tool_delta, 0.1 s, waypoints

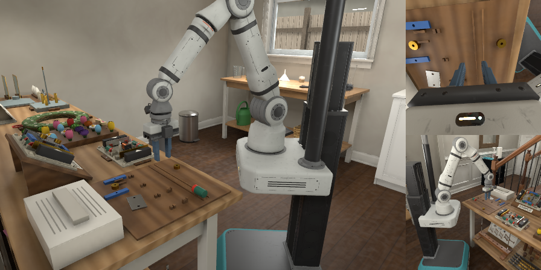R -136 375 854, 0 100 1, 74 0 67, 34. Base. Camera 459, 0 33 94, 100 0 0

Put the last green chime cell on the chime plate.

R405511499501499500500 B501500500
